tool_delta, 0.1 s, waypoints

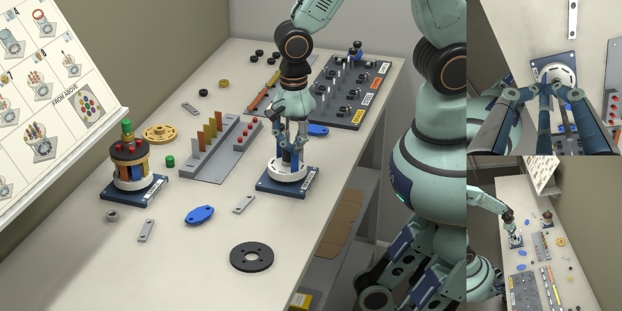R 104 861 1427, 1 100 -5, -41 4 91, 0, tips 0 -10 147, 6 4 145, -6 4 145. Base. Camera 977, -2 52 85, 100 4 0

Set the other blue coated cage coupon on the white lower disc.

R500500506499500500499t500516491i495489495m507488493 B500501501
